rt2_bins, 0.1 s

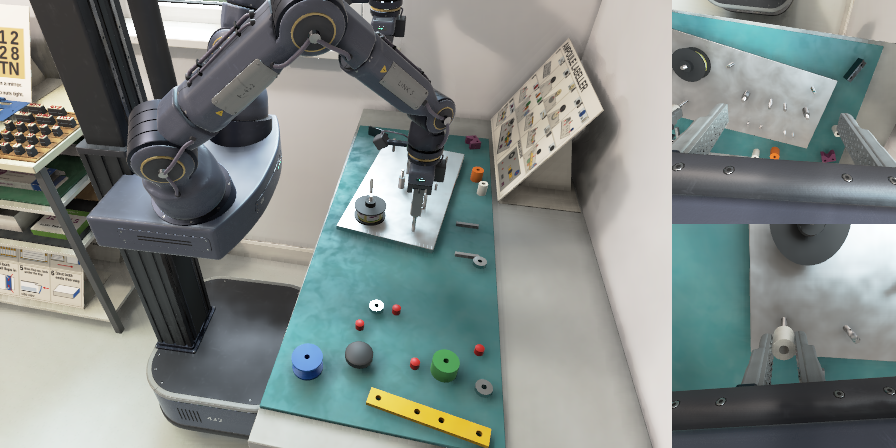R 505 -43 93, 0 0 -100, 4 100 0, 21. L 397 203 283, 0 0 -100, 0 100 0, 110. Base. Camera 461 -833 714, -12 74 -66, 99 16 0

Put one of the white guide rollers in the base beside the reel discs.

0 128 128 127 128 128 128 254 128 128 128 128 128 128 0 128 128 128
